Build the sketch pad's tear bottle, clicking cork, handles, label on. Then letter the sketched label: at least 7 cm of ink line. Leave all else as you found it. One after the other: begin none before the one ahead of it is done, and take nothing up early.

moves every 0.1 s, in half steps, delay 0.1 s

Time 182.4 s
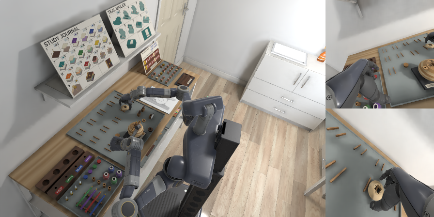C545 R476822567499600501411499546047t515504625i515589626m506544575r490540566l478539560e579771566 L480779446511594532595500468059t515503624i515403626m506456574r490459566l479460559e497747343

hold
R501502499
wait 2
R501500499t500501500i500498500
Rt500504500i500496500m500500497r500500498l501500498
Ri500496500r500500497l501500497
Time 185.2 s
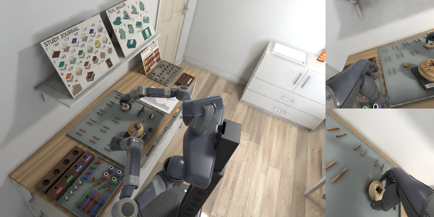C545 R476820566499600501411498546040t515507624i515580625m506544569r491541561l478540556e579771566 L480779446511594532595500468059t515503624i515403626m506456574r490459566l479460559e497747343

R529432426500488500500e506464505
R531432420501488499500e502466504
R530432419500488497500e495462503
R531432418499488499500e493460502
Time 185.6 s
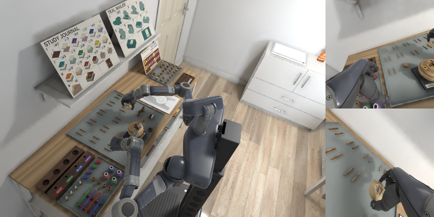C545 R482806551499600502408498539040t515507624i515580625m506544569r491541561l478540556e581763567 L480779446511594532595500468059t515503624i515403626m506456574r490459566l479460559e497747343

R531432418499488499500e490460502
R531434418499488499500e483460498
R531436418499488499500
R531440415500488500500
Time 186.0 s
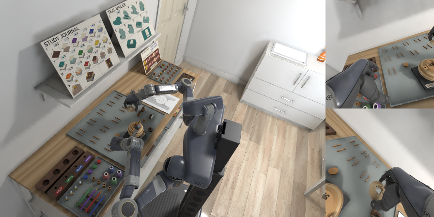C545 R488791533499600501405499531040t515507624i515580625m506544569r491541561l478540556e579754567 L480779446511594532595500468059t515503624i515403626m506456574r490459566l479460559e497747343

R533458409500486497500
R535476407500486497500e463468491
R533492412499486499500e463474488
R531506420499488499500
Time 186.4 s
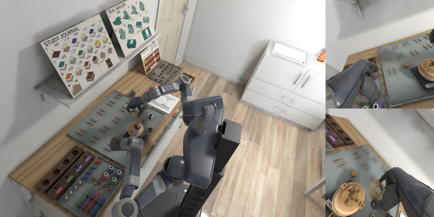C545 R495782514500600501402500521040t515507624i515580625m506544569r491541561l478540556e572747566 L480779446511594532595500468059t515503624i515403626m506456574r490459566l479460559e497747343

R521520449500492500500
R509528478500496500500
R503518494
hold
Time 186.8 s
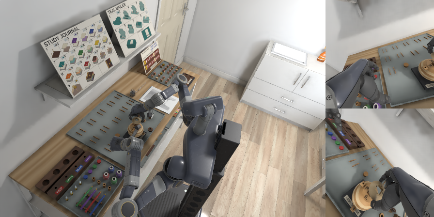C545 R500785502500600502401500515040t515507624i515580625m506544569r491541561l478540556e567746564 L480779446511594532595500468059t515503624i515403626m506456574r490459566l479460559e497747343

hold
hold
R501514501499500501500
R503528503
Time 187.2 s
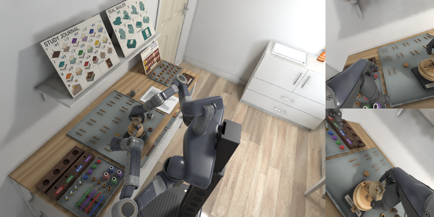C545 R499786502500600501401500515040t515507624i515580625m506544569r491541561l478540556e567747565 L480779446511594532595500468059t515503624i515403626m506456574r490459566l479460559e497747343

R503534503497500500500
R503530500
R501518499
hold
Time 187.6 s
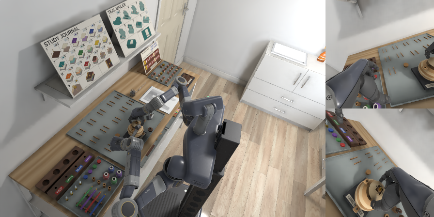C545 R500793503500600500401500515040t515507624i515580625m506544569r491541561l478540556e568752565 L480779446511594532595500468059t515503624i515403626m506456574r490459566l479460559e497747343

hold
R503498500
R503500500
R503504500501500501500e501496501
R501508499e499496499
